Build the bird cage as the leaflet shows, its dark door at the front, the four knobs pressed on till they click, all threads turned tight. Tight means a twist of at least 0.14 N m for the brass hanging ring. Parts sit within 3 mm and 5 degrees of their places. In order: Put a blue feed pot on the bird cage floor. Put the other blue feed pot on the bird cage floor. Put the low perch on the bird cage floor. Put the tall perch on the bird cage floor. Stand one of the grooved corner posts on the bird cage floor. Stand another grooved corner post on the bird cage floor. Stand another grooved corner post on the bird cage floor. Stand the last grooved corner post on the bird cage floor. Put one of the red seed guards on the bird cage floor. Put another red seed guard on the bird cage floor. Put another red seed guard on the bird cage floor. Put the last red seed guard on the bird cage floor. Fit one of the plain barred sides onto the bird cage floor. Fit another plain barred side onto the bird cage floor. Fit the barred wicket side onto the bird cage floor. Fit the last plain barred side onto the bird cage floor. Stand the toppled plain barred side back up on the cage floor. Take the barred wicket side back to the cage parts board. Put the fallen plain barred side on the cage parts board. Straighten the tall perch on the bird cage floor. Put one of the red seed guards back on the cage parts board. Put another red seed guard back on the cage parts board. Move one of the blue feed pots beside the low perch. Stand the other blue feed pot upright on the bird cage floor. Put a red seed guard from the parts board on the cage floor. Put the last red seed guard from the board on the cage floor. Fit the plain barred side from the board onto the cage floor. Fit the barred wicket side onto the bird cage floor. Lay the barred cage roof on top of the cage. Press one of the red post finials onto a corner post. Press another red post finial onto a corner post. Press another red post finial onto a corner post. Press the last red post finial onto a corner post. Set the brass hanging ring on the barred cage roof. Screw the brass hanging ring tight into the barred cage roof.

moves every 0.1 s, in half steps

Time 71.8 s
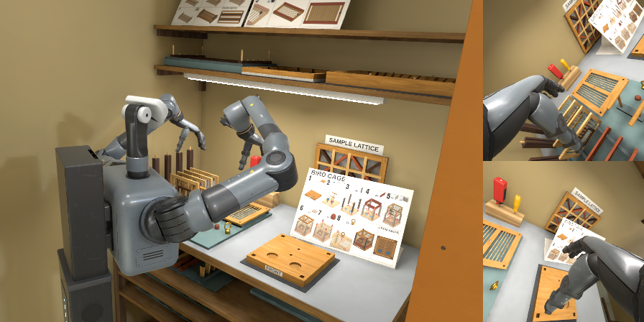C517 R516607590500600500585500552096t517487622i529606624m506607625r482607621e527580496 L449613661500600500414500448096t517513622i529394623m506393625r482393621e364625630

hold
B500500495
B500500482
R501500498 L501500498 B500500463
L505500496 B500500447
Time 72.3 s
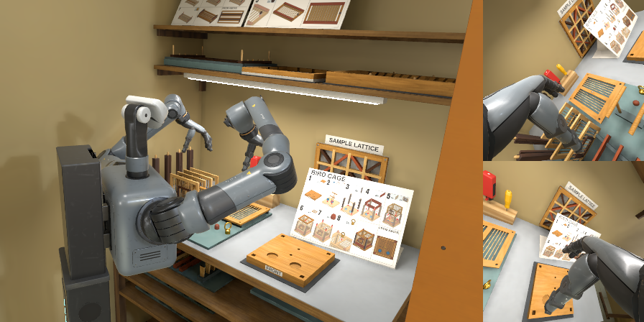C517 R521607583500600500589500546096t517487622i529606624m506607625r482607621e526580491 L459613659500600500411500455096t517513622i529394623m506393625r482393621e370625632

R505500494 B500500437
R504500495 L505498496 B500500435
B500500438
B500500446
L496500502 B500500458
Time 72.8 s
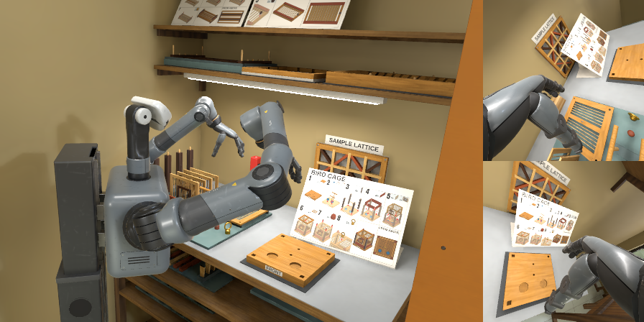C517 R535607557500600500597500524096t517487622i529606624m506607625r482607621e518580465 L492613645500600500403500476096t517513622i529394623m506393625r482393621e399624640

B500500474
L496500502
R496500505
hold
L499500502
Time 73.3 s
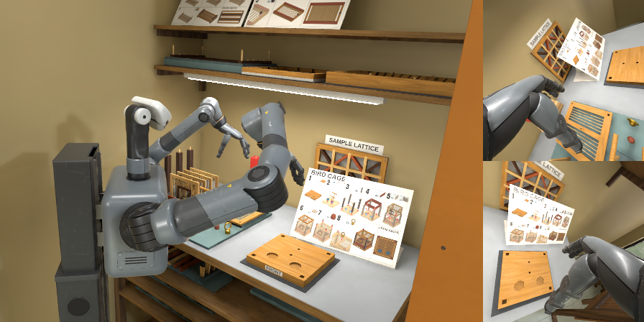C517 R536607554500600500598500521096t517487622i529606624m506607625r482607621e516580461 L495613643500600500402500479096t517513622i529394623m506393625r482393621e405625641

hold
hold
hold
R500498500
hold
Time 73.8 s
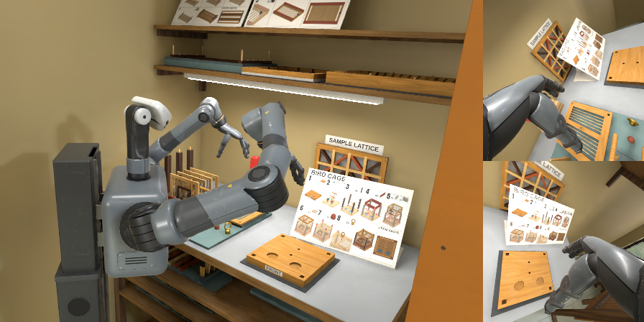C517 R536607554500600500598500522096t517487622i529606624m506607625r482607621e516580461 L495613643500600500402500479096t517513622i529394623m506393625r482393621e404625641

hold
R492500477
R482500454
R471500429
R467500411
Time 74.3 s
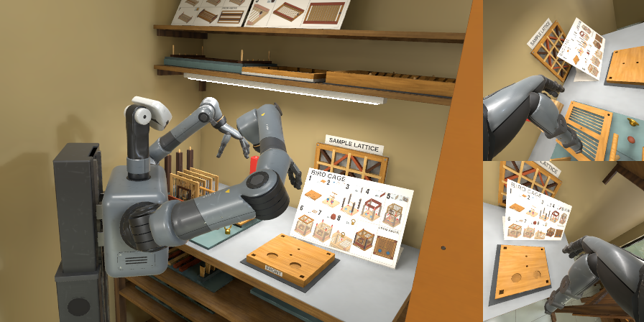C517 R531607542500600500598500522096t517487622i529606623m506607625r482607621e515581452 L495613643500600500402500479096t517513622i529394623m506393625r482393621e404625641

R463500403
R460500400
R460500400
R460500400
R459500397
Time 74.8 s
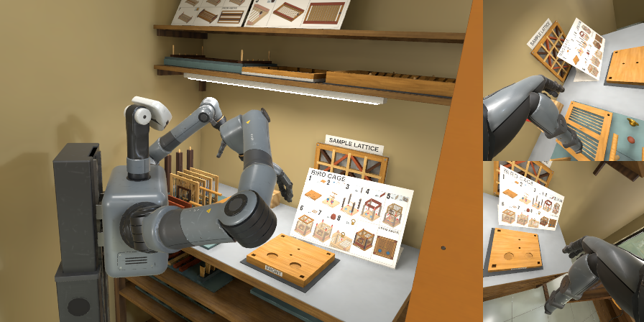C517 R521607515501600501598499521096t517487622i529606623m506607625r482607621e506584426 L496613643500600500402500479096t517513622i529394623m506393625r482393621e405625641

R459500397
R461500399
R462498400
R464498408
R466498418
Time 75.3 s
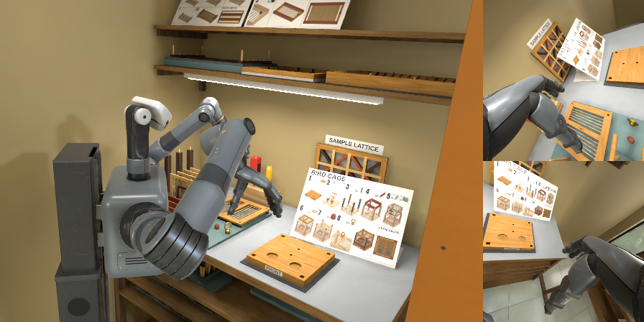C517 R511607488500600500598500522096t517487622i529606623m506607625r482607621e474586401 L496613643500600500402500479096t517513622i529394623m506393625r482393621e405625641

R468500422e303490470
R467498421e312512492
R469498427e362536502
R479500444e423542500
R491500466e467530498
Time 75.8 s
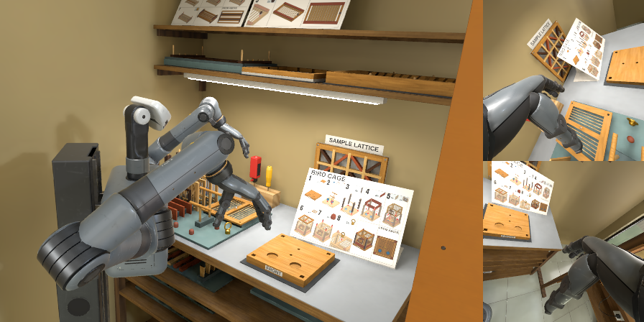C517 R503607470501600500598499522096t517487622i529606623m506607625r482607621e432591397 L495613643500600500402500479096t517513622i529394623m506393625r482393621e405625641

R498500486
hold
hold
R500500500
hold
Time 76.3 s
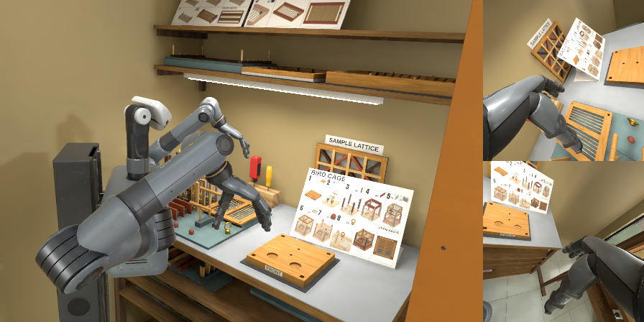C517 R503607470500600500598500521096t517487622i529606623m506607625r482607621e431593397 L495613643500600500402500479096t517513622i529394623m506393625r482393621e404625641

R501498498
R500494500
R500490500e500490500 Le497498498
R500486500e497484500 L500502500
R500484500e497482500 Le492494497
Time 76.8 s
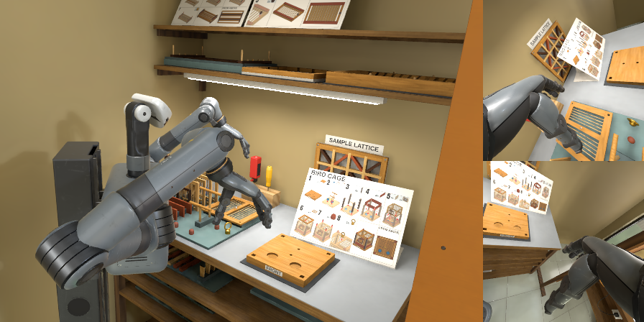C517 R503604470500600500598500521096t517487622i529606623m506607625r482607621e431591397 L496614643500600500402500479096t517513622i529394623m506393625r482393621e404624640

R500482500e500482500 Le492494497
R500478500e500478500 Le494492495
R500476500e500474500 Le492492494
R500472500e500472500 Le490490493
R500470500e500470500 Le489488494
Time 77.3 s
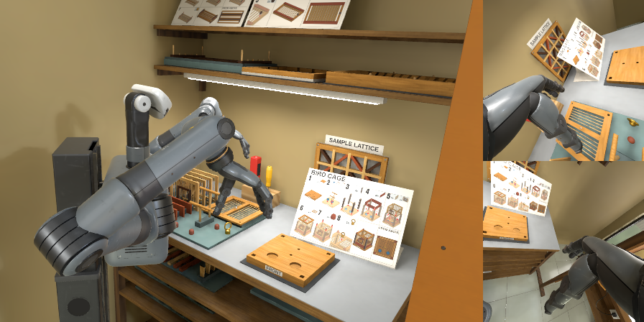C517 R503597470500600500598500521096t517487622i529606623m506607625r482607621e431584397 L495613643500600500402500479096t517513622i529394623m506393625r482393621e402622639

R500468500e499468502 Le489486492
R500464500e498464499 Le487486490
R500462500e498462499 Le487484490
R500462500e498462499 Le486482489
R500460500e500460500 Le486480489
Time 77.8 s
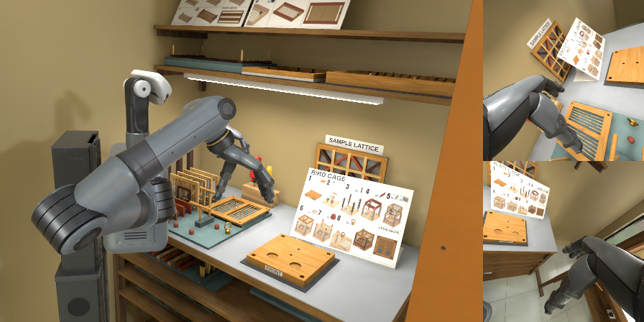C517 R503587470500600500598500521096t517487622i529606623m506607625r482607621e431574397 L495614643500600500402500479096t517513622i529394623m506393625r482393621e398617637

R500458500e500460500 Le486478489
R500458500e503460500 Le486478489
R500456500e503460500 Le487478488
R500454500e503460500 L502500501e487478488
R498454499e503460500 Le487476488
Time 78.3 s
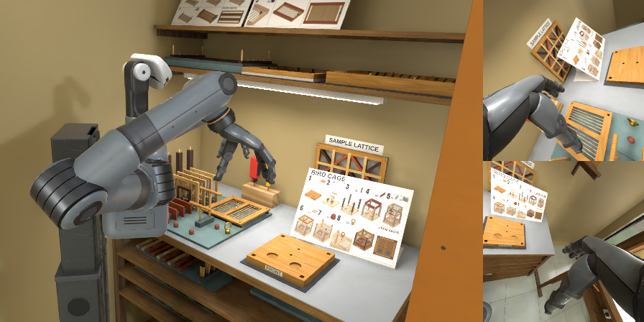C517 R503575470500600500598500521096t517487622i529606623m506607625r482607621e432563397 L496614643500600500402500479096t517513622i529394623m506393625r482393621e395611634

R500456500e501458498 Le485474486
R500458500e500456500 Le485472486
R500458500e500458500 Le485472486
R500456500e500458500 Le485472486
R500458500e499458502 Le487470488
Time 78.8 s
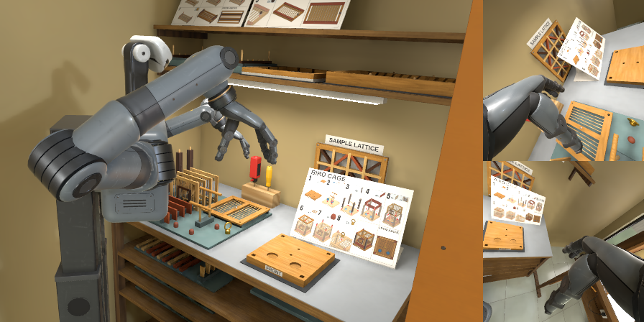C517 R503563470500600500598500521096t517487622i529606623m506607625r482607621e432551397 L496614643500600500402500479096t517513622i529394623m506393625r482393621e391604630

R500462500e497460500 L500498500e487470488
R500462500e498460499 Le488470489
R500460500e500460500 Le488470489
R500460500e500462500 Le488470489
R500462500e498462499 Le490470490
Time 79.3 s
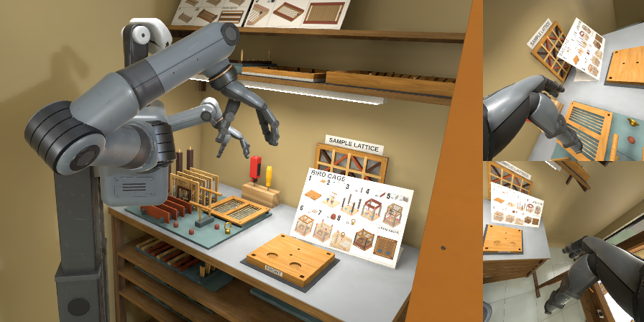C517 R503552470500600500598500521096t517487622i529606623m506607625r482607621e432540397 L495613643500600500402500479096t517513622i529394623m506393625r482393621e388595627

R500464500e497462500 Le491470488
R500468500e494462501 Le491470488
R500470500e494464501 Le493470490
R498472499e497470500 Le493474492
R500474500e497474500 L500498500e495480494
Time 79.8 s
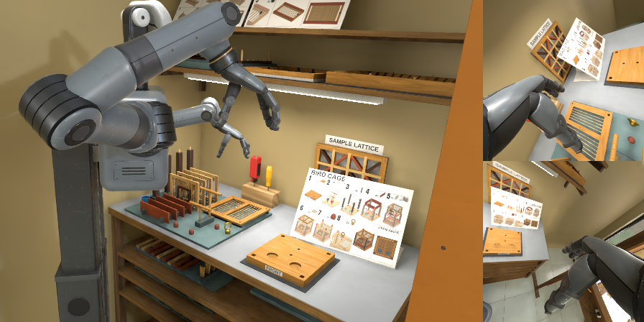C517 R503543470500600500598500521096t517487622i529606623m506607625r482607621e431530397 L495614643500600500402500479096t517513622i529394623m506393625r482393621e386587625

R500476500e500478500 Le496484495
R500480500e500480500 Le496486495
R500484500e500484500
R500486500e501488498
R500490500e501492498
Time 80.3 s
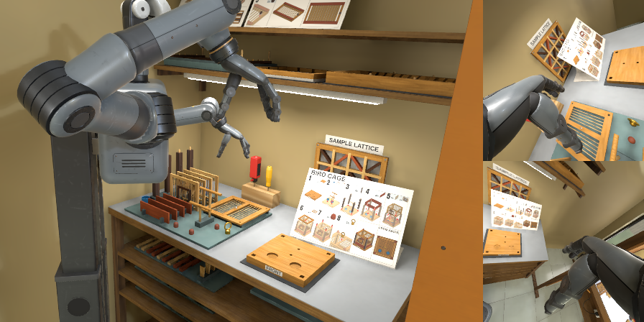C517 R503539470500600500598500521096t517487622i529606623m506607625r482607621e431525397 L495613643500600500402500479096t517513622i529394623m506393625r482393621e385583624

R500492500e498494499 L500498500
hold
hold
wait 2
Lr501516502
Lr504543493
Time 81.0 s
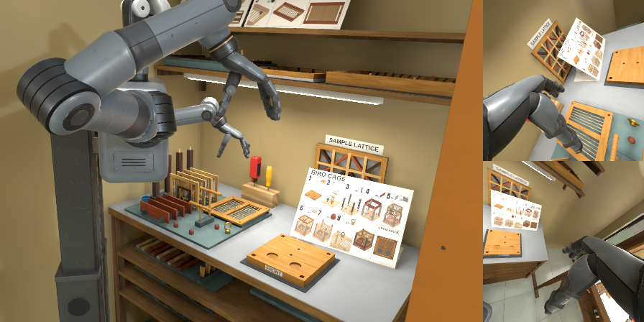C517 R503538470500600500598500521096t517487622i529606623m506607625r482607621e431524397 L495613643500600500402500479096t517513622i529394623m506393625r482397622e385583623

Lr505562466
Lr503548449
hold
hold
Lr500501493
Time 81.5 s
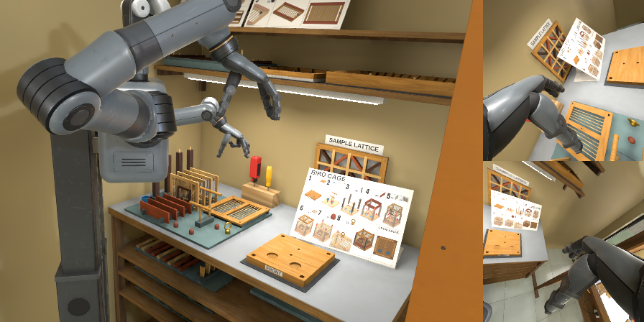C517 R503538470500600500598500521096t517487622i529606623m506607625r482607621e431524397 L495613643500600500402500479096t517513622i529394623m506393625r487460572e385583623

L499500502t500499501i500501501m500502500r500500495
L493500510500494500500t500493502i499507501m500507500
L484502518499486502500t500489502i499511501m500512500
L473504530499476502500t500490501i499514500m500512500
L463504540499470502500t500489500i499512500m500512500
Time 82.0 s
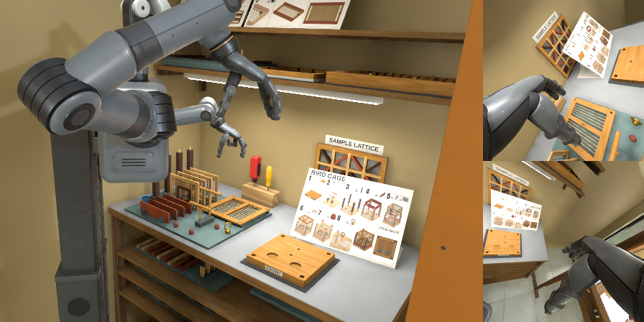C517 R503538470500600500598500521096t517487622i529606623m506607625r482607621e431524397 L492614647499600499405499469081t517503624i528406625m506404625r487460567e383583622

L459504545499466502500t500490500i499512500m500512500
L457504545499464504500t500489500i499506500m500510500
L455504544499464504500t500495500i500505500m500505500
L455502541498464503500t500496500m500503500
L453502540498464503500t500501500i500501500m500501500
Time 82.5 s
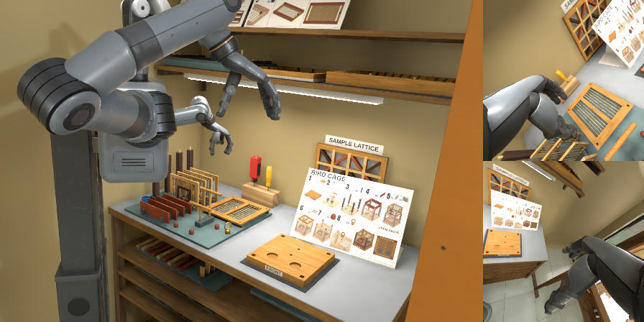C517 R503538470500600500598500521096t517487622i529606623m506607625r482607621e431524397 L480615658497600497421496439057t517491624i527418625m506417625r487460567e378585616

L453502537500464503500t500492500i500504500m500505500r500499498
L452500534500464503500t500498500i500501500m500501500r500500499
L451500533499464502500t500493499i500503500m500504499r500500499
L449498532499464502500t500501500i500498500m500498500r500500501
L448498526498464503500e485498486
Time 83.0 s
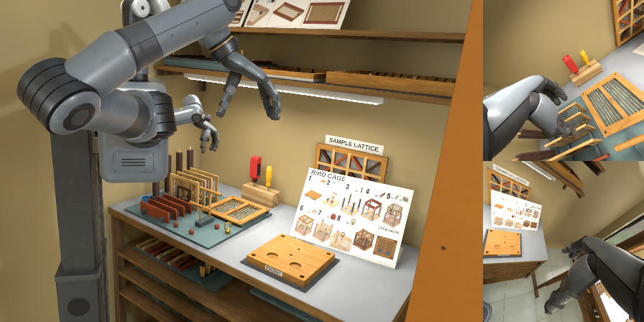C517 R503538470500600500598500521096t517487622i529606623m506607625r482607621e431524397 L466615668497600495446494416049t517485623i527420625m506420624r487460566e375587611

L446496522499464502500
L443496520499464502500
L442496517499464502500t500501500
L442496514499464502500
L442496511499464502500
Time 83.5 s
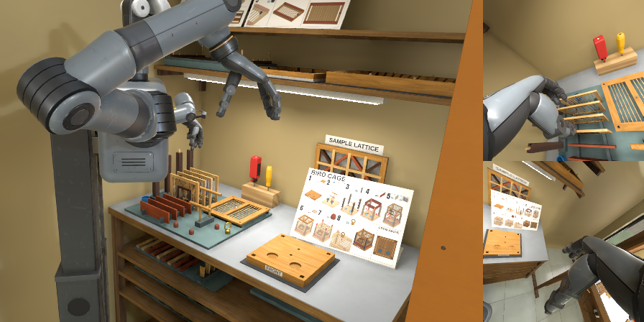C517 R503538470500600500598500521096t517487622i529606623m506607625r482607621e431524397 L450614673499600492479492403054t517488624i527418625m506418625r487460567e371588606

L441498509499464502500
L441498506500464500500
L440498503500464500500e486500479
L437500501499464502500
L437502501499464502500
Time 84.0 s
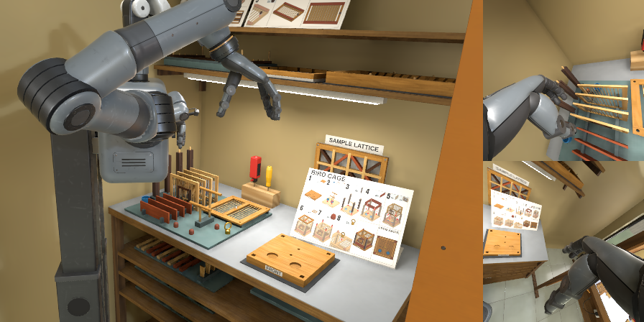C517 R503538470500600500598500521096t517487622i529606623m506607625r482607621e431524397 L434613674501600491513491401054t517488624i527418625m506418625r487460567e368590600

L438506499500464500500
L439510495502464501500
L439516492500464503500
L440520493500464503500e493504472
L443524493502464501500e495504474
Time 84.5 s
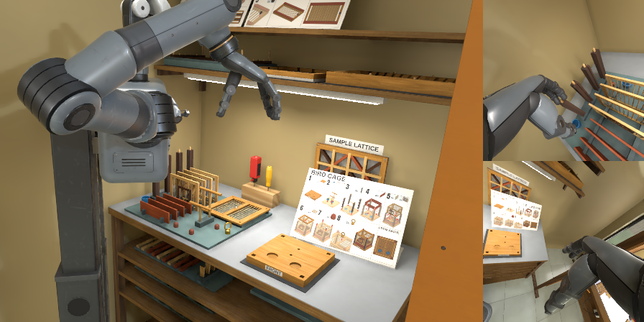C517 R503538470500600500598500521096t517487622i529606623m506607625r482607621e431524397 L417617673504600493546492412054t517488624i527418625m506418625r487460567e366592591

L446530492502464501500e499510472
L450536493500464503500e501512476
L455542494500464503500
L459548495503464502500
L465552497502464504500
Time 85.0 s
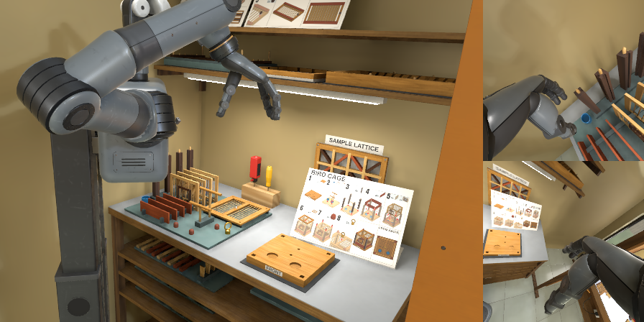C517 R503538470500600500598500521096t517487622i529606623m506607625r482607621e431524397 L404627671504600496574495433054t517488624i527418625m506418625r487460567e367595584

L471560499502462504500
L476564502502464504500
L481568506502464504500e525522506
L486572509502464504500
L490578510501464506500
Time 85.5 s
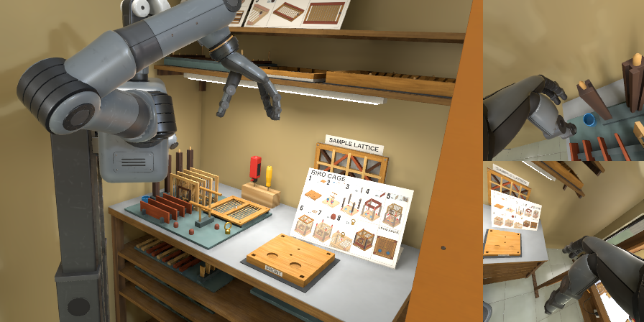C517 R503538470500600500598500521096t517487622i529606623m506607625r482607621e431524397 L397645672501600499593498462054t517488624i527418625m506418625r487460567e374602585

L494582511501464506500
L496580512502468507500
L499580512502472504500e542518524
L500564507500482503500e528512519
L500544503502492501500e516508509
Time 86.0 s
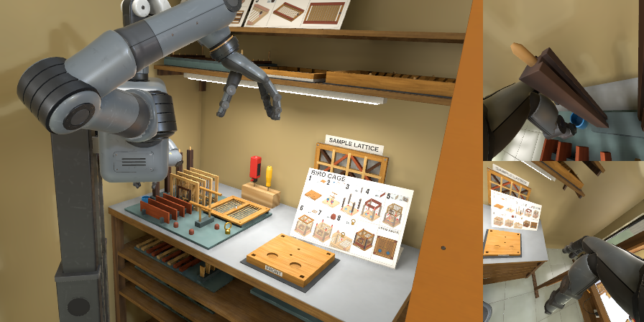C517 R503538470500600500598500521096t517487622i529606623m506607625r482607621e431524397 L396666675497600499599503489054t517488624i527418625m506418625r487460567e386609590

L500524500
hold
hold
hold
L500500500
hold
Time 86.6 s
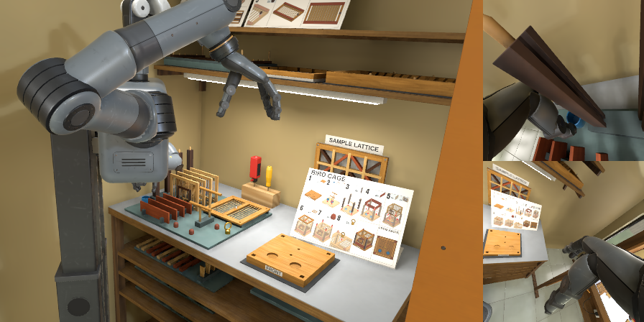C517 R503538470500600500598500521096t517487622i529606623m506607625r482607621e431524397 L396669675497600500599503490054t517488624i527418625m506418625r487460567e386609591

hold
L503514500499502502500
L506530499
L504538498
L503540500
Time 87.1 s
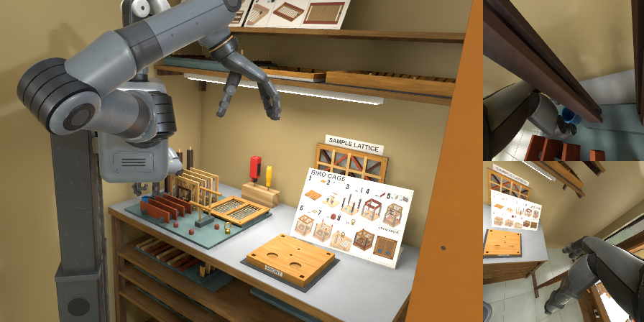C517 R503538470500600500598500521096t517487622i529606623m506607625r482607621e431524397 L397676675496600499599504489054t517488624i527418625m506418625r487460567e388610591

L500536500
L500526500
L500512500
hold
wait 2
Lt500497500i500503500m500503500
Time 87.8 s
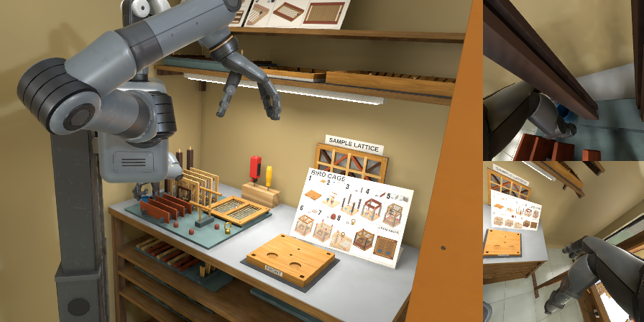C517 R503538470500600500598500521096t517487622i529606623m506607625r482607621e431524397 L397681675496600500599504489054t517488624i527418625m506418625r487460567e390611591

Lt500495500i500505500m500505500
Lm500505500
Lt500496500i500505500m500505500
Lt500496500i500505500m500505500
Lt500496500i500505500m500505500
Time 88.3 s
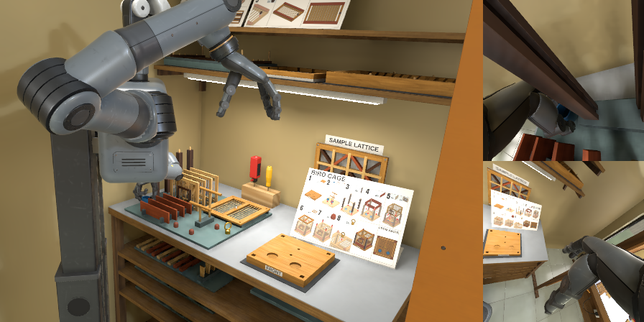C517 R503538470500600500598500521096t517487622i529606623m506607625r482607621e431524397 L397681675496600500599504489040t517482624i526426625m506426625r487460567e390611591

Lt500496500i500505500m500505500
Lt500496500i500505500m500505500
Lt500500499i500505500m500502500
Lt500493499i500502500m500503499
Lt501480495i499507498m500508497r500500497
Lt503468490i499513496m500514494
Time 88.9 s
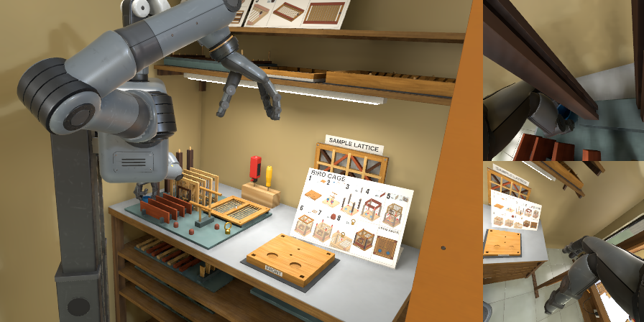C517 R503538470500600500598500521096t517487622i529606623m506607625r482607621e431524397 L397681675496600500599504489033t517479623i526430625m506430625r487460566e390611591

Lt504466489i499516495m500516494r500500497
Lt504467489i499517495m500517494r500500497
Lr500500497
Lr500500497
Lr500500497
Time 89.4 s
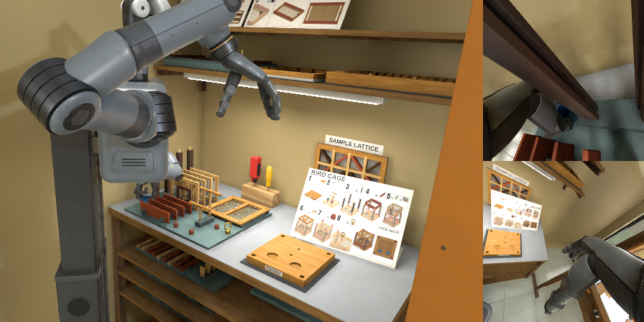C517 R503538470500600500598500521096t517487622i529606623m506607625r482607621e431524397 L397681675496600500599504489031t517477623i526430624m506430624r487460561e390611591

L500496500
L501478498r500499497
L502458497499502502500
L511436486500508500500
L521424471500514497500r500499499e466488472
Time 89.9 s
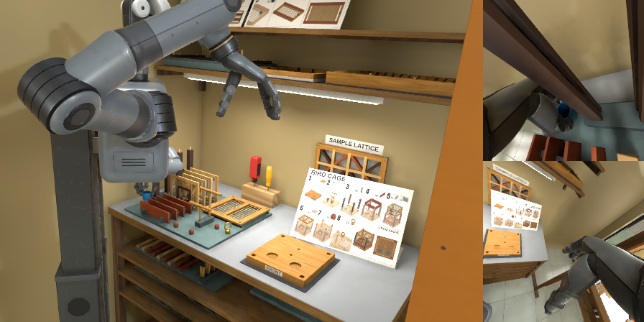C517 R503538470500600500598500521096t517487622i529606623m506607625r482607621e431524397 L398672674496600500599504486031t517477623i526430624m506430624r487459557e387610589

L538432449500522497500e463488460
L554448431498530496500e465490449
L564464423498534496500e469492447
L570478422498536496500e472488454
L573488422498538496500e467480471
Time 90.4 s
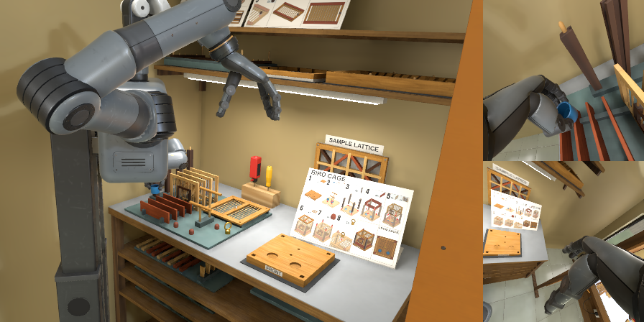C517 R503538469500600500598500521096t517487622i529606623m506607625r482607621e431524397 L413659656500600500591500459031t517477623i526430624m506430624r487458557e378607577

L573492422497538498500e466476485
L574494423495538496500e477482491
L578496426495536496500e489490492
L580498425497536498500e502502487
L582498426498536496500e508510489
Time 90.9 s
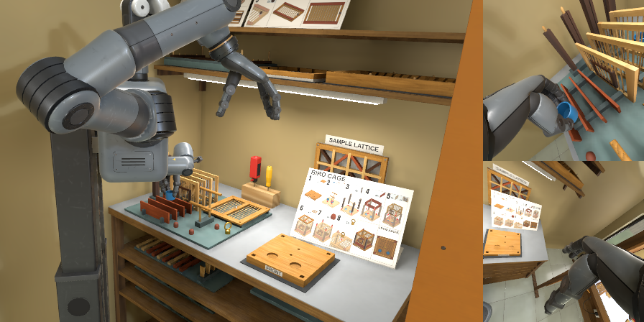C517 R503538470500600500598500521096t517487622i529606623m506607625r482607621e431524397 L434657635501600497572497430031t517477623i526430624m506430624r486458557e373603573

L582498429498536496500e512510501
L584498430497536498500e516512512
L583498432497536498500e524514518
L583500435498534499500e530520520
L586502434498534499500e539524521
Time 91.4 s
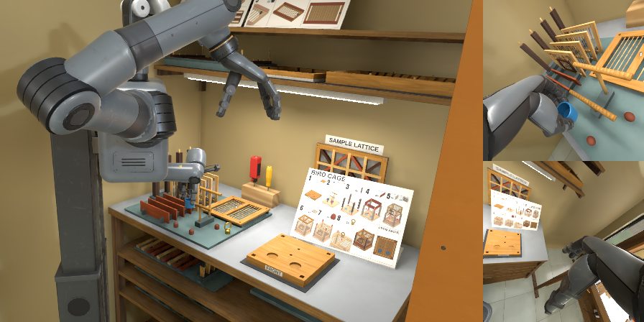C517 R503538470500600500598500521096t517487622i529606623m506607625r482607621e431524397 L457656616502600496544495410031t517477623i526430624m506430624r486458557e379608576

L586504434498536499500
L586504434498536499500
L587504437498534499500
L587506437498534499500
L588508438498536499500e564522518
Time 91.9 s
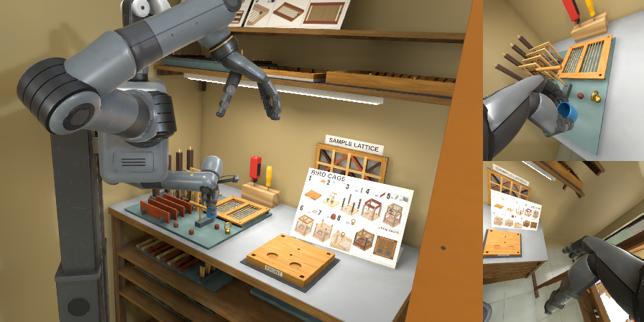C517 R503538470500600500598500521096t517487622i529606623m506607625r482607621e431524397 L481657598500600495512495401031t517477623i526430624m506430624r486458557e394615580

L590510440498536499500e568520518
L590510440500536500500
L590510440500536500500
L590510440500536497500
L590510440500536497500t505467489r500499500
